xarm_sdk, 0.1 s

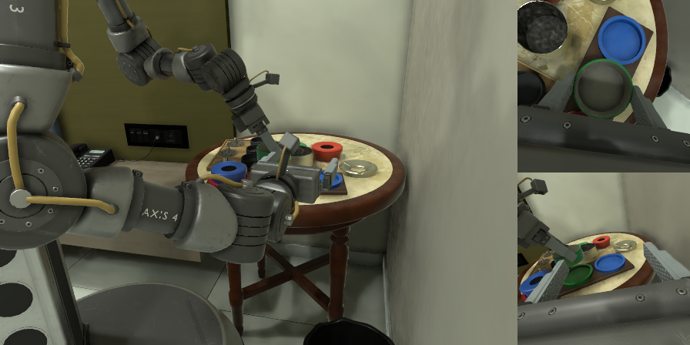R 395 -105 270, 72 69 0, 69 -72 0, 110. L 422 76 240, 48 -13 -87, -26 -97 0, 78. Base. Camera 56 -697 532, 36 85 -38, 91 -40 -4
right.set_servo_cartesian([394.8, -105.4, 269.7, -61.8, -89.9, -74.3])
right.set_gripper_position(850)
left.set_servo_cartesian([421.9, 75.8, 239.9, -179.9, -29.8, -14.9])
left.set_gripper_position(603)
base.move(0.0, 0.0, 0.0)

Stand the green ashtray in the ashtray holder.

right.set_servo_cartesian([394.8, -105.3, 269.8, -36.1, -89.9, -100.0])
left.set_servo_cartesian([421.9, 74.7, 228.8, -179.9, -29.9, -14.9])
left.set_gripper_position(527)
